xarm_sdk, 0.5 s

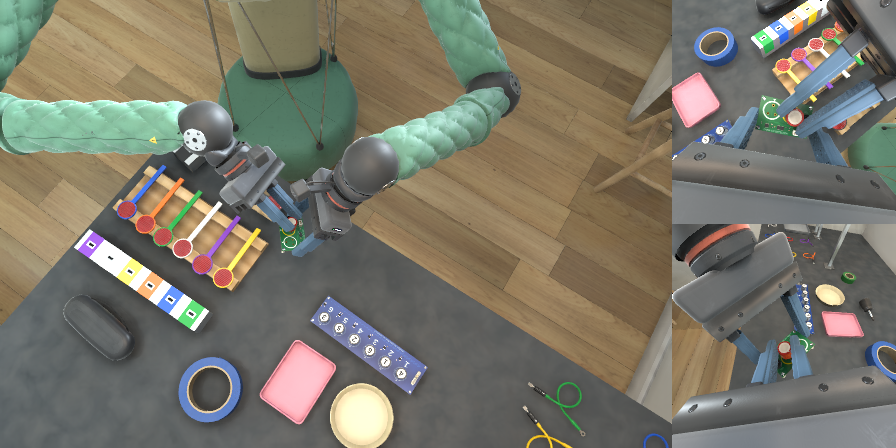R 762 26 154, 59 56 -57, 79 -52 31, 18. L 777 35 126, 19 -61 -77, -98 -6 -20, 69. Camera 1064 76 976, -33 3 -94, 10 99 0
right.set_servo_cartesian([762.5, 26.1, 154.3, 151.4, -49.3, 79.2])
right.set_gripper_position(142)
left.set_servo_cartesian([777.5, 35.2, 126.3, -165.7, -37.3, -95.5])
left.set_gripper_position(533)

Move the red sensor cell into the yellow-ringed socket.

right.set_servo_cartesian([763.5, 23.7, 152.5, 153.9, -49.1, 77.4])
right.set_gripper_position(0)
left.set_gripper_position(456)
